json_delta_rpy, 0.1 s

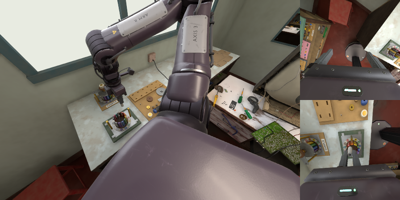R 379 -299 203, 0 -1 -100, -91 41 0, 14. L 494 180 335, 0 0 -100, 0 -100 0, 110. Base. Head -63 50. Camera 90 -69 612, 28 -57 -77, -89 -45 0

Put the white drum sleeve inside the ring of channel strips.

{"right": {"position": {"x": 2.0, "y": 12.1, "z": 0.7}, "grip": 0.07}}
